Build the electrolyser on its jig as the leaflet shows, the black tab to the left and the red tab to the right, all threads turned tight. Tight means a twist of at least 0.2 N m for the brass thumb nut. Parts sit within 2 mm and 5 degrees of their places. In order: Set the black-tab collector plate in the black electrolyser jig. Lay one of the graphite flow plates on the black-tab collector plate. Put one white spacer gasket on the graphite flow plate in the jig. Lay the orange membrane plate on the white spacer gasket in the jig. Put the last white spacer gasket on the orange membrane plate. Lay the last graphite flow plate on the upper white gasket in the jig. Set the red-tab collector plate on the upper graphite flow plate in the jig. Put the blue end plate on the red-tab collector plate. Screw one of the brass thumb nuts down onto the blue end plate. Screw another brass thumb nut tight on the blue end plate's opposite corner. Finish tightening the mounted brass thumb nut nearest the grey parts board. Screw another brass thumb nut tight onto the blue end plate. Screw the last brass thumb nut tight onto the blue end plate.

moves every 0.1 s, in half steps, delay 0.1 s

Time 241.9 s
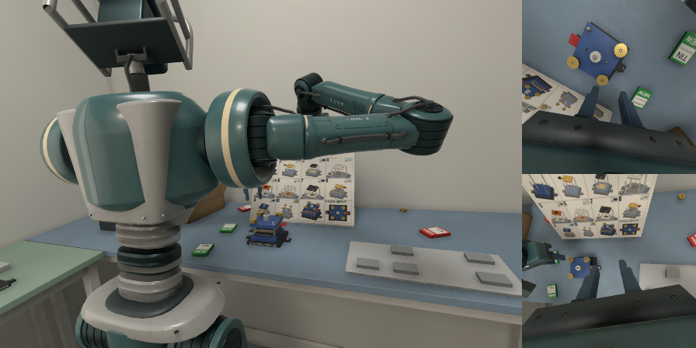C512 R536534459507588547599500484036e573514377 L486574484507600500400507501036e408523489

L466480510498464486500
L465480512498464486500
L465480512497464488500
L465480512499464488500
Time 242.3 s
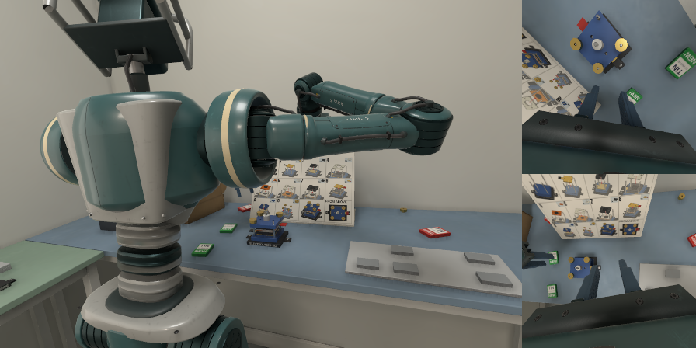C512 R536534459507588547599500484036e573514377 L479570486518598503405518475036e395523491

L465480512499464488500
L465480512496464489500
L463480511495464491500
L463480511495464491500
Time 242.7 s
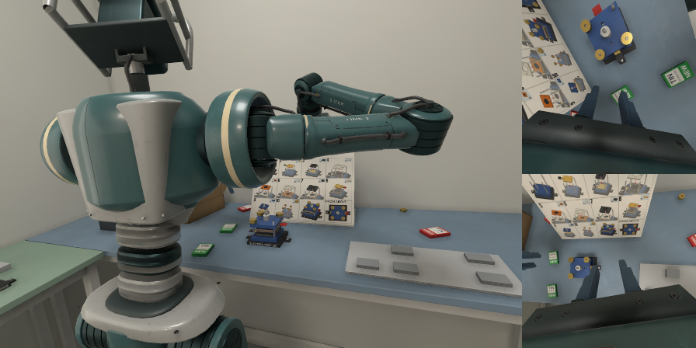C512 R536534459507588547599500484036e573514377 L472566488525597506416525451036e384523491

L463480511493464492500
L462480510493462492500
L462480510493462492500
L461480512495464493500
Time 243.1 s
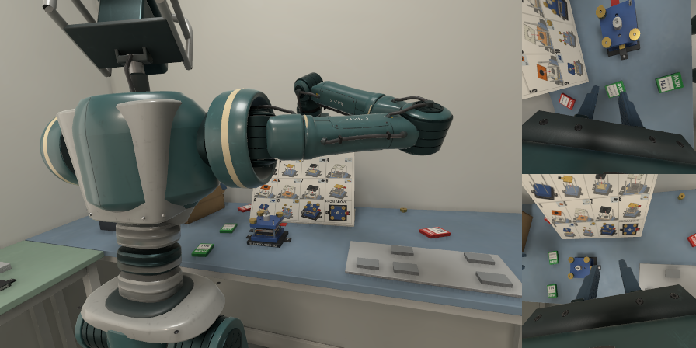C512 R536534459507588547599500484036e573514377 L464561490530595509434527430036e375523490

L461478512493464492500
L462478510493464492500
L462480510492464494500
L463480511492464494500
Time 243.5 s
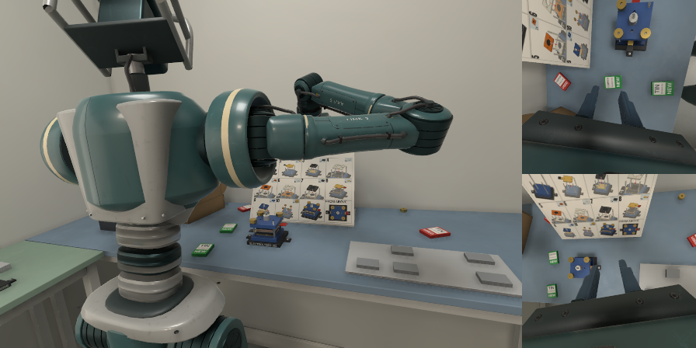C512 R536534459507588547599500484036e573514377 L456557493533594513457527414036e365522488

L463480511493462492500
L462480510495462493500
L461480512495464493500
L461478512493464492500
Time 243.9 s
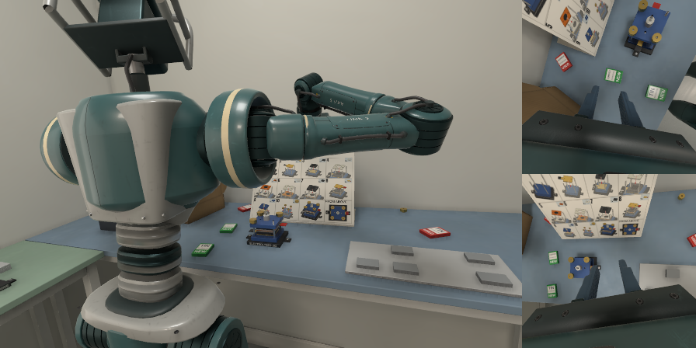C512 R536534459507588547599500484036e573514377 L449553495534593517483524404036e357520485

L461480512493462492500
L462480510493462492500
L462480510493464492500
L462478510495464493500
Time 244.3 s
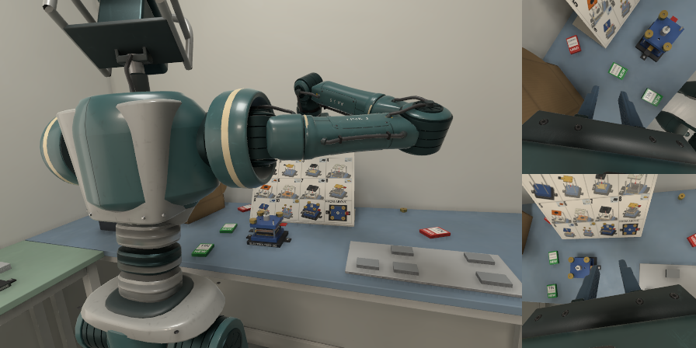C512 R536534459507588547599500484036e573514377 L441548497534592521510519402036e350519482

L459480511495464493500
L461480512495464493500
L461480512495462491500
L462478510497462492500
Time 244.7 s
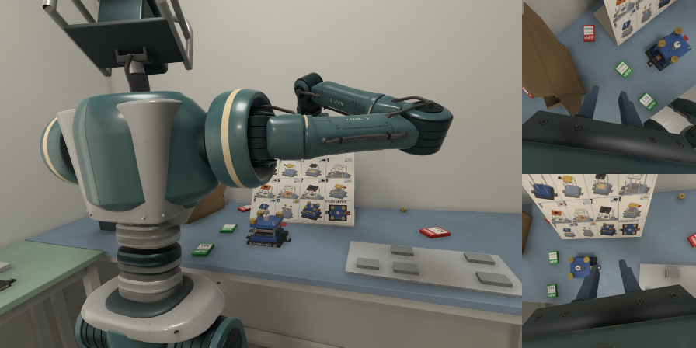C512 R536534459507588547599500484036e573514377 L432544500533591526536513408036e343517477

L462478510497462492500
L461478512495464491500
L459480511495464491500
L459480511497464492500
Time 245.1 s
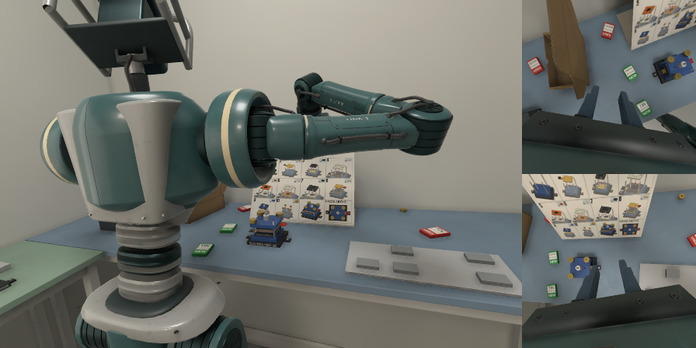C512 R536534459507588547599500484036e573514377 L424540502531589533561508421036e337516473

L462480510497464492500
L463482511496466494500
L471486508498472495500e485488486
L480490504497482496500
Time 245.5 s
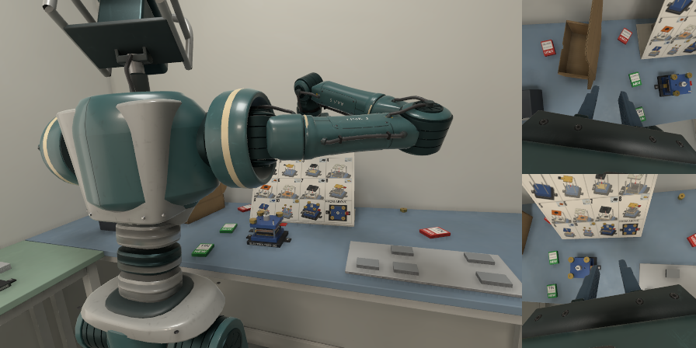C512 R536534459507588547599500484036e573514377 L416535504527588538579502439036e333514469

L490494502499492497500
hold
hold
hold
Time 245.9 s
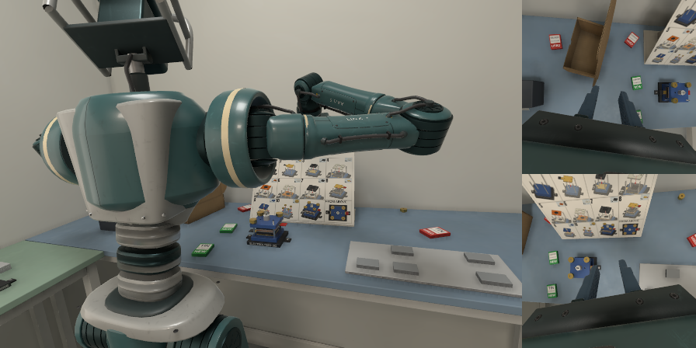C512 R536534459507588547599500484036e573514377 L413534505526588540584500446036e331513467

B500499500
B501495500
B503490500
B504483500
B505478500
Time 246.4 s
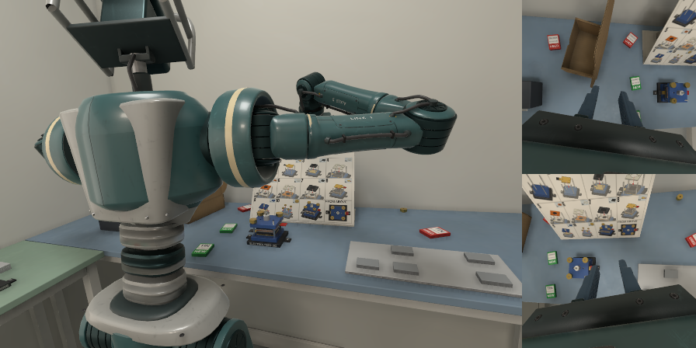C512 R539534459507588547599500484036e575514377 L416534504526588540584499446036e333513467

L503500499 B507473500
B508470500
B508466500
B508464500
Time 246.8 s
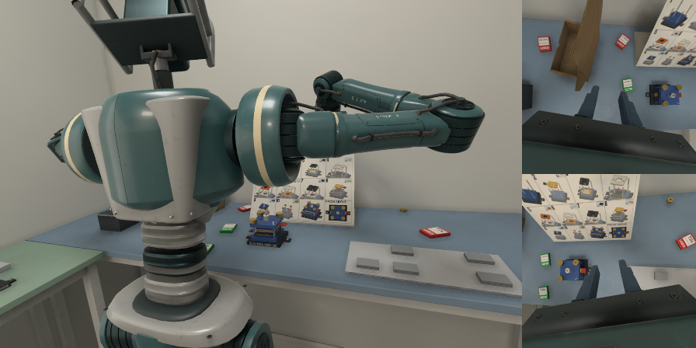C512 R551534458507588546599500484036e586514376 L428534503526588539584500446036e344513465

B509463500
B509462500
B509462500
B509464501
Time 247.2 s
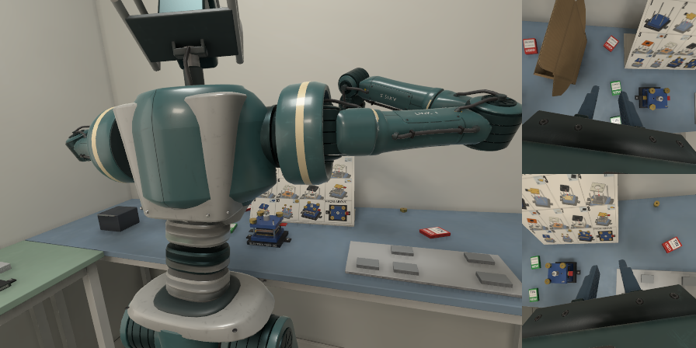C512 R567534455507588546599500484036e602514373 L444534501526588539584500446036e360513463

B509466501
B508469500
B506473500
B505478500
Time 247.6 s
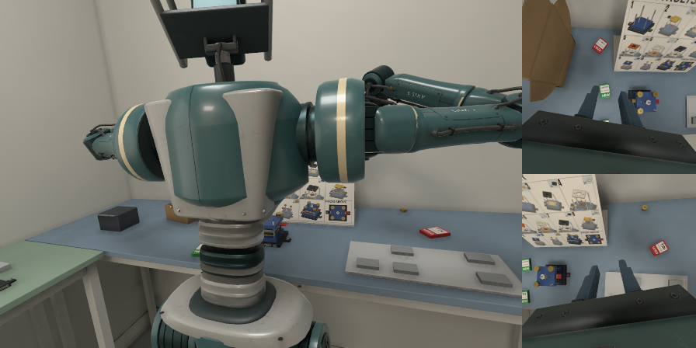C512 R581534454507588546599500485036e616514372 L458534499526588539584500446036e374513461

B504483500
B503488500
B502494500
hold
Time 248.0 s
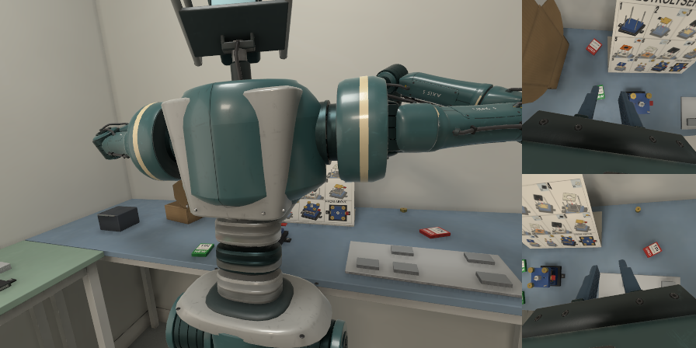C512 R588534453507588547599500485036e624514371 L465534498526588540584500446036e382513460

hold
hold
hold
R502502501500500500516
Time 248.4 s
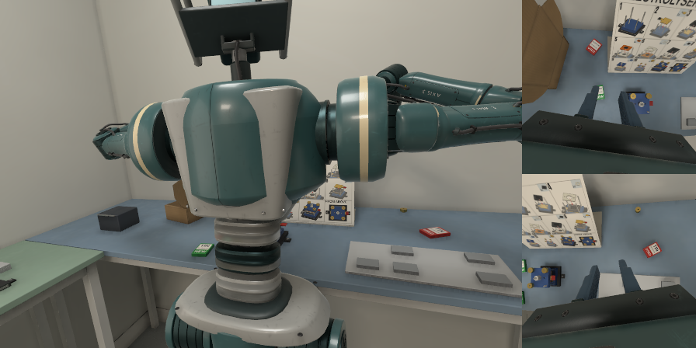C512 R587534453507588547599500485036e625514371 L465534498526588540584500446036e382513460

R509510509500502500500
R518522522500506500500
R536542540503510499500
R551558556504512497500
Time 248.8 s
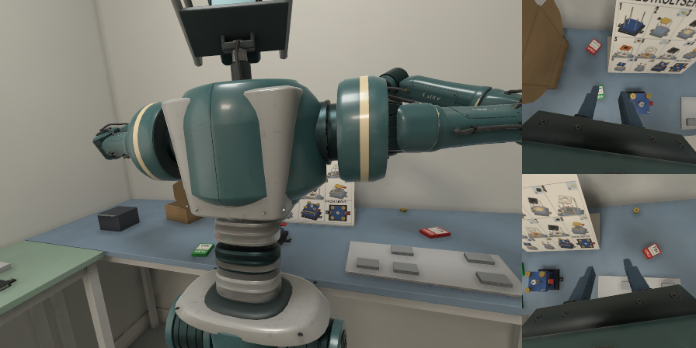C512 R590537456508588546598500482052e625515371 L465534498526588540584500446036e382513460

R558566564505514498500
R559568566505516498500
R560568565505516498500
R562568566504516497500
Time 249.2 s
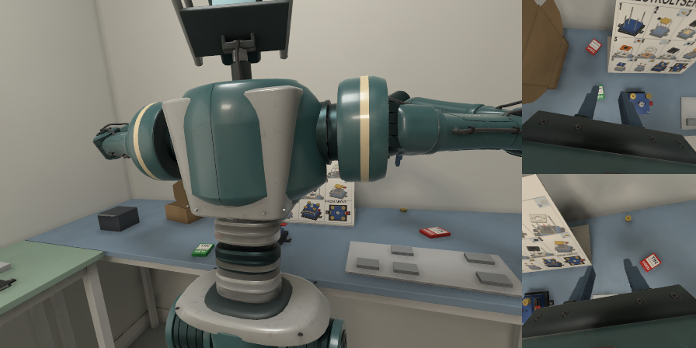C512 R602551469514587548596500472052e624520375 L465534498526588540584500446036e383513460

R562568566504516497500
R561568567505516498500
R561568567505516498500
R561568567505518498500e484524548
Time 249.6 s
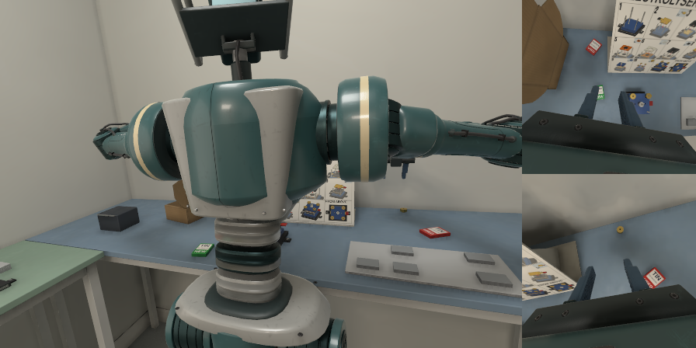C512 R614566483520585548592500461052e622526383 L465534498526588540584500446036e383513460

R561568567505518498500
R561566567506516496500
R561566567506516496500
R562566566506516496500
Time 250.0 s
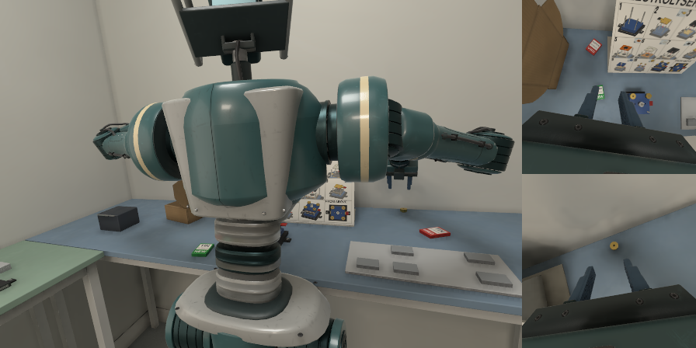C512 R627580496527584547587500451052e618531394 L465534498526588540584500446036e383513460

R557566561504516497500
R549564555504514497500
R531552537
R514540516503504499500
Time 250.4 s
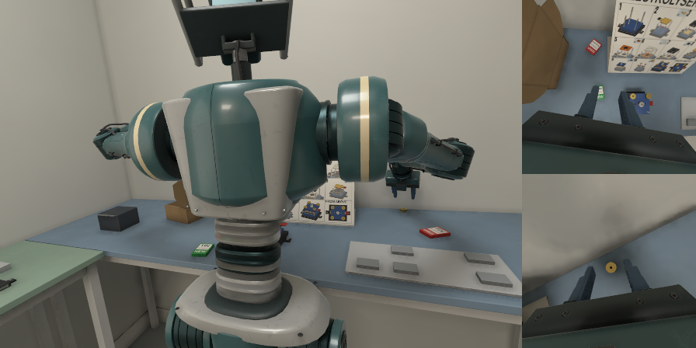C512 R638594508533582546581500442052e609537408 L465534498526588540584500446036e383513460

R505522504
hold
hold
hold
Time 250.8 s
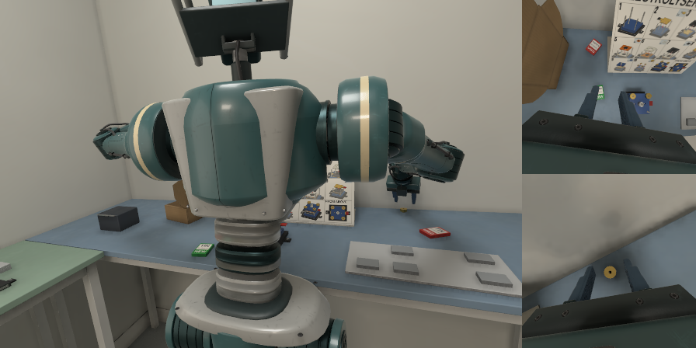C512 R639598509534582546581500441052e606539411 L465534498526588540584500446036e383513460

hold
R498514499500500500488
R496528500
R496536500
R499530502
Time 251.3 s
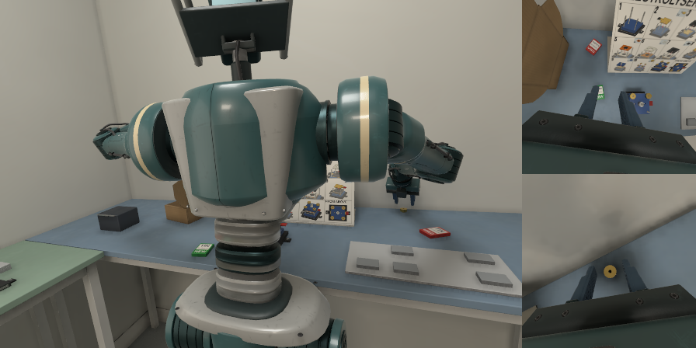C512 R638601509534582546581500441042e605540411 L465534498526588540584500446036e383513460

R500526500
R500522500
R501514498
hold
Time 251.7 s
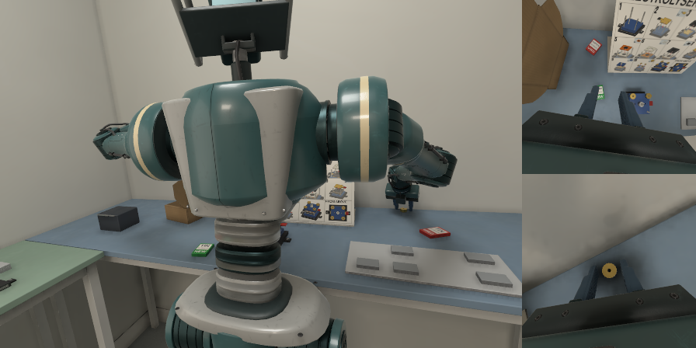C512 R638607509534582546581500441040e603542413 L465534498526588540584500446036e383513460

hold
R500500500500500500476
hold
hold
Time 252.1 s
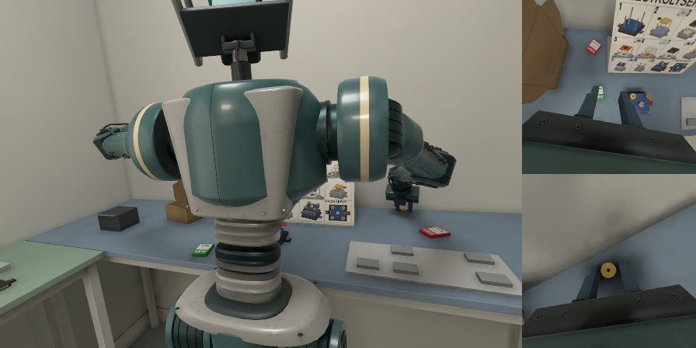C512 R638607509534582546581500441030e603542413 L465534498526588540584500446036e383513460

hold
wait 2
R499498502500500500492
hold
hold
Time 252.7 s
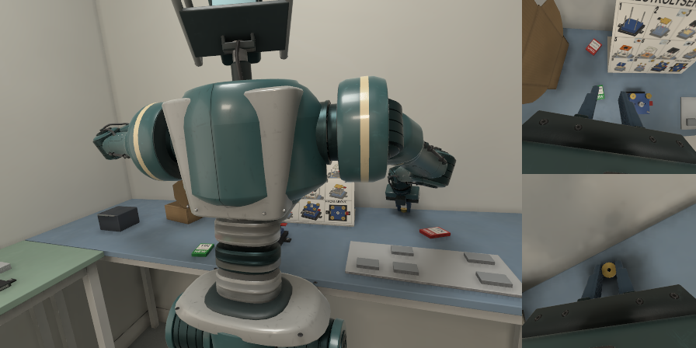C512 R638607509534582546581500441023e602542413 L465534498526588540584500446036e383513460

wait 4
R499484497
R491470496500496500500
R464460482500486500500
R432464467500476500500
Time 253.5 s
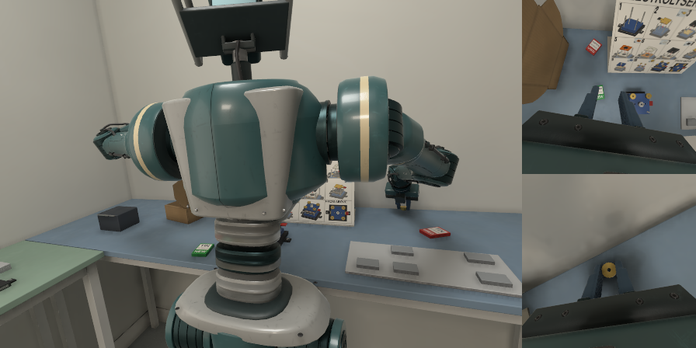C512 R637604509533582547582500442023e604541411 L465534498526588540584500446036e383513460

R411472454500468500500
R401478452499464502500
R395484451499464502500
R395484451499464502500
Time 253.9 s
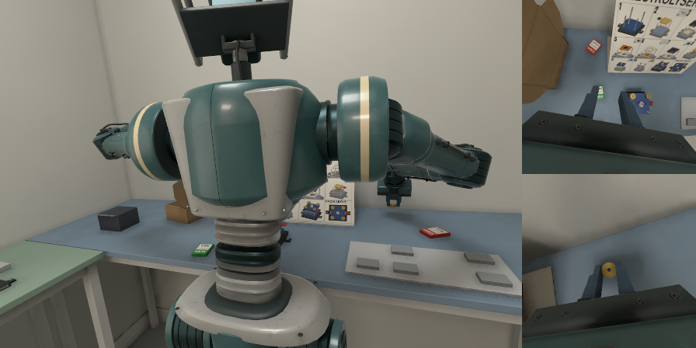C512 R621597501523582553592500460023e613540398 L465534498526588539584500446036e383513460

R395484451499462502500e520486459
R395482451500462500500e517484466
R394482453500462500500
R394482453497462501500
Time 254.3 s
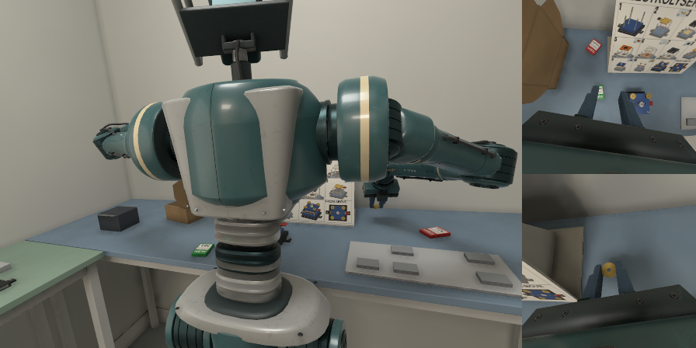C512 R599593491509582557599500485023e617538389 L465534498526588540584500446036e383513460

R393482455497462501500
R392482456500462500500
R394482457500464500500
R394480457499464502500
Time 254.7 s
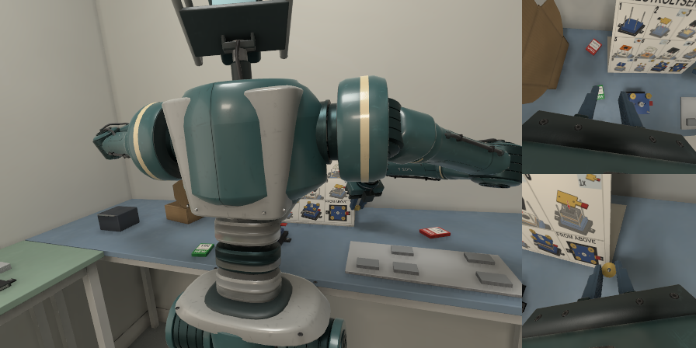C512 R577589482493582557599500512023e618537385 L465534498526588540584500446036e382513460

R392480456499464502500
R393480455500462500500e495498520
R395482455500462500500e490500529
R395480455500464500500e488504534
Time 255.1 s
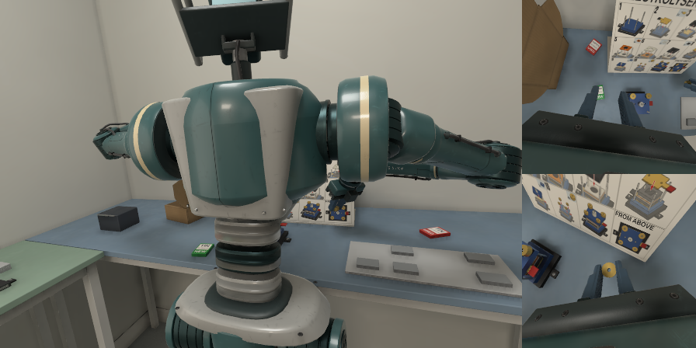C512 R555585472479582553593500537023e618537388 L465534498526588540584500446036e382513460

R395482455499464502500
R396480458500464500500
R394480462500462500500
R392480465500462500500
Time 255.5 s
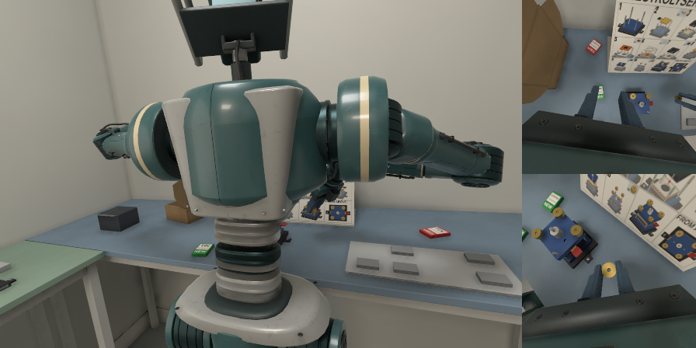C512 R533581463466582546580500560023e614539396 L465534498526588540584500446036e383513460

R394480471499464502500
R403484475500468500500e456504568
R435502484500478500500e466502546
R468520493500490500500e483510516
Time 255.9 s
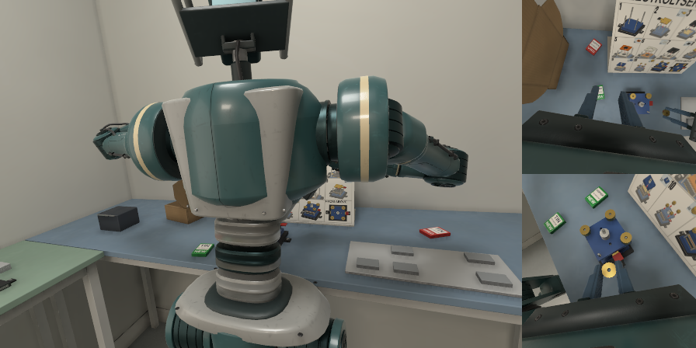C512 R512577457455582536562500578023e606541409 L465534498526588540584500446036e383513460

R492518498
hold
hold
R500500500
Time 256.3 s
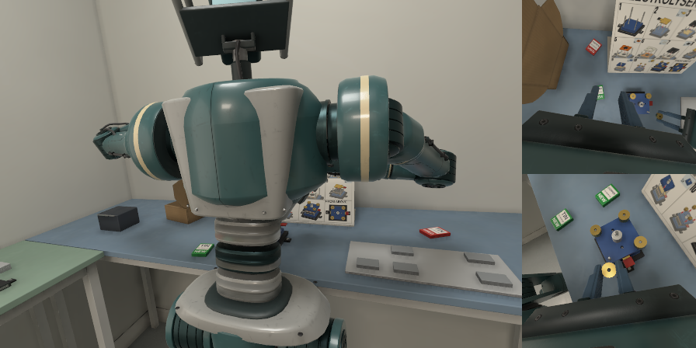C512 R507580456454582534559500581023e603542412 L465534498526588540584500446036e383513460

R499502502
R488504510
R475506519
R472514520
R478520518
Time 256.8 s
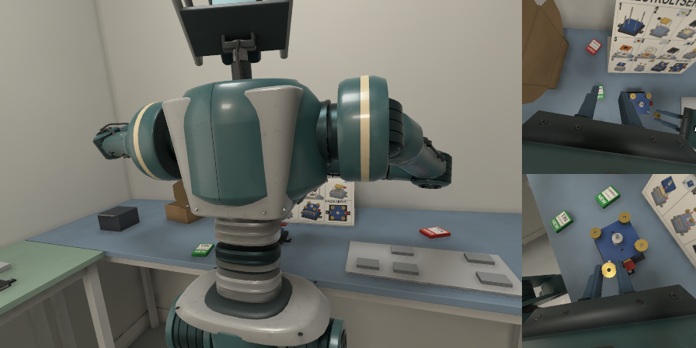C512 R505581458453582534559500581023e601543414 L465534498526588540584500446036e382513460

R488522510
R496518503
R500516500
R500512500
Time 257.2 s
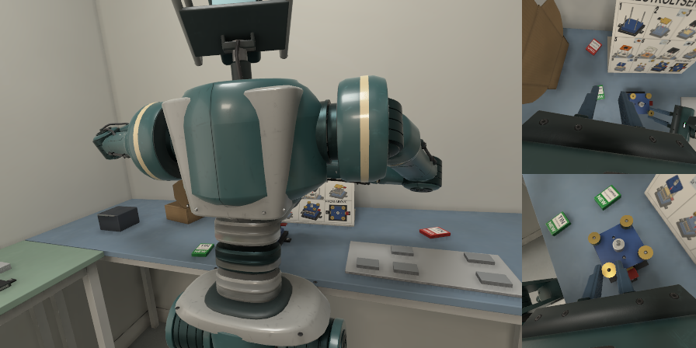C512 R502585460453582534559500581023e598546416 L465534498526588540584500446036e382513460

R500508500
hold
hold
hold
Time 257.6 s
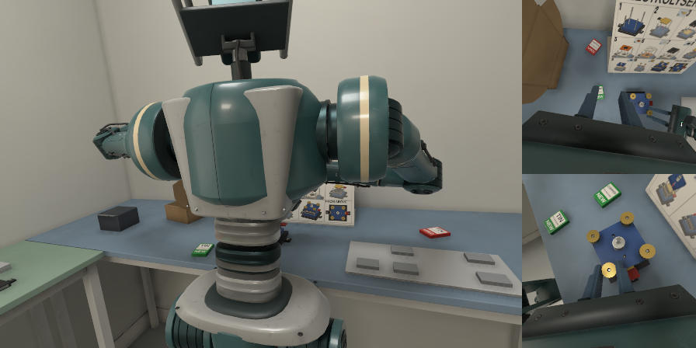C512 R502587460453582534559500581023e598547415 L465534498526588540584500446036e382513460

hold
hold
R499498502
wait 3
R500504500
R500508500
hold
hold
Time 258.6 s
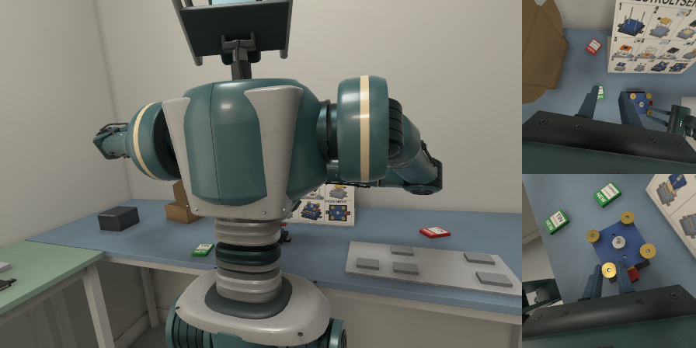C512 R502587460453582534559500581023e598547415 L465534498526588540584500446036e382513460

R501504503500500500511
hold
hold
R498502499
hold
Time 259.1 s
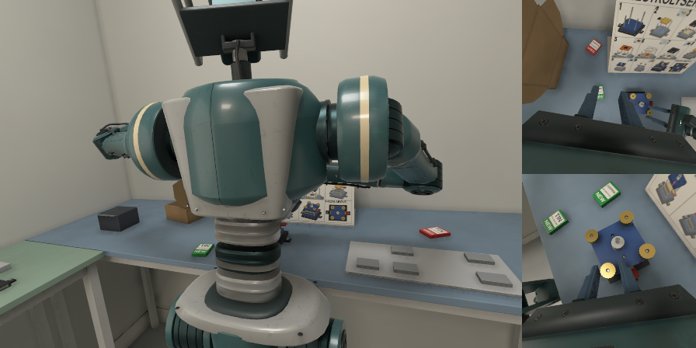C512 R502588461453582534559500581034e598547415 L465534498526588540584500446036e382513460

R501500498495500496500
R500498500494500490500
R500496500488500483500
R501498498483500476500
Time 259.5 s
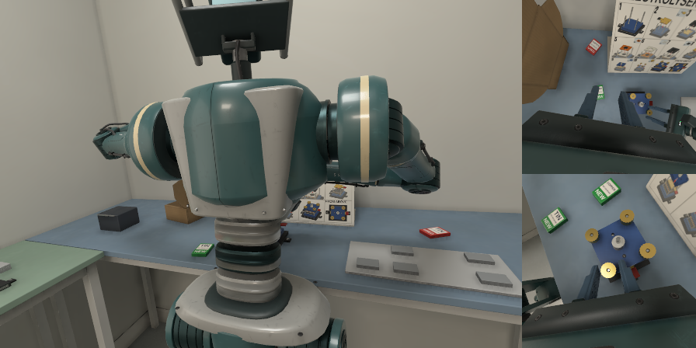C512 R502588461456584532559500581034e596546417 L465534498526588540584500446036e382513460

R503496499479500470500
R503496499477500469500
R503500499477500469500
R503504499479500470500
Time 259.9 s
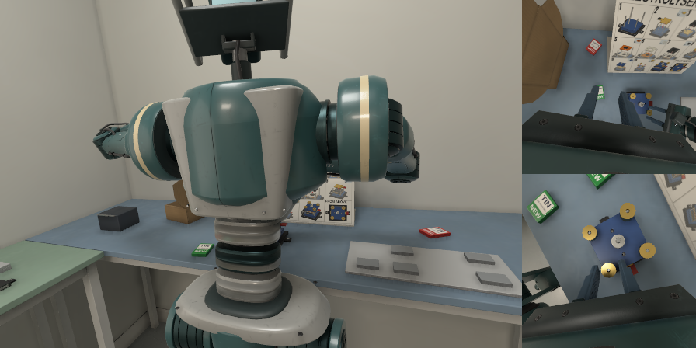C512 R502587460473594519559500581034e588541427 L465534498526588540584500446036e383513460

R503506499479500470500
R503504499480500472500
R503504499485500480500
R503502499491492487500
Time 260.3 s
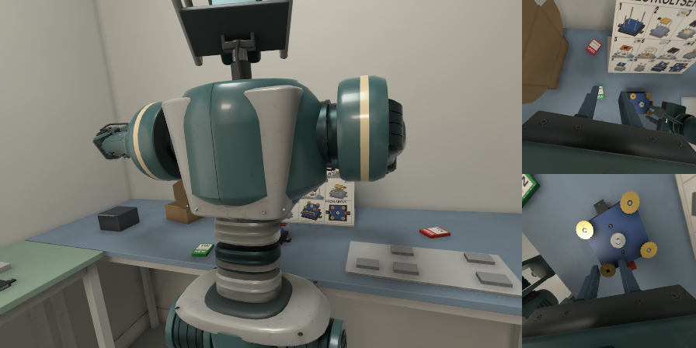C512 R503588460494600504559500581034e578536435 L465534498526588540584500446036e383513460

R501502498496456494500
R500500500499416497500
R500500500500396500500
R500500500500392500500
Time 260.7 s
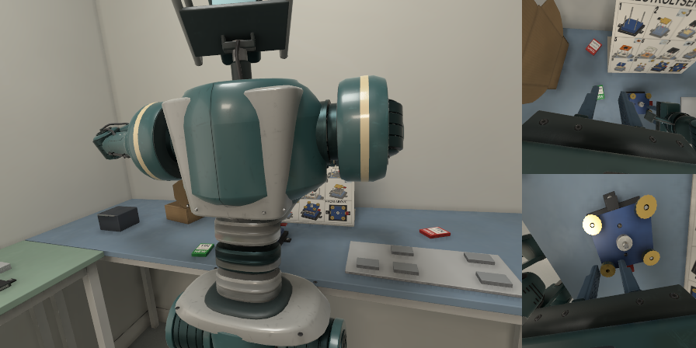C512 R503588460500600500532500595034e575533437 L465534498526588540584500446036e382513460

R500500500500390500500
R500500500500390500500
R499500502499390502500
R500500500499390502500
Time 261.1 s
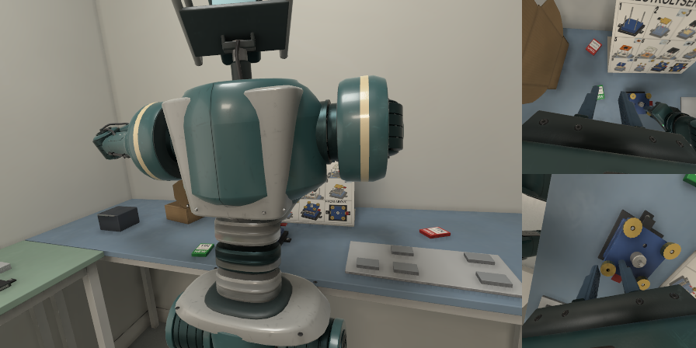C512 R503588460500600500456500590034e575529438 L465534498526588540584500446036e382513460

R500500500500390500500
R502500501500390500500
R500500500500390500500
R500498500500392500500
